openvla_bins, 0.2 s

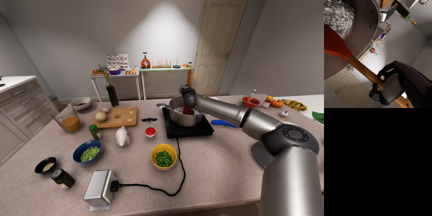R 167 -110 647, 65 -29 71, -75 -38 54, 7, tips 13 25 90, 15 52 91, 5 38 53, -8 37 47. Base. Head -6 35. Camera 1465, 0 -81 -58

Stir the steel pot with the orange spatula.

139 126 130 128 128 128 0 128 128 128 128 128 128 128 128 128 128 128 128 128 128 128 128 128
